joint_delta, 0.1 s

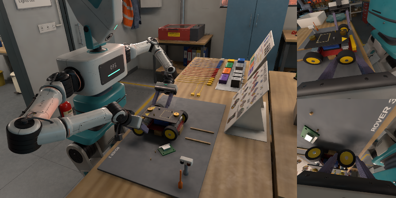R joints 86 66 -102 136 -83 42 -31, 301 -69 69, -2 67 -74, -100 -4 0, 71. L joints 87 85 -115 124 136 -44 93, 306 166 52, -1 -82 -57, -100 2 0, 70. Torso joints 367. Base. Camera 732 -789 658, -41 79 -46, 90 43 -5

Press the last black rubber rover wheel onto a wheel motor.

R401530508471593384335490 L500500500500500500499490 B500500500
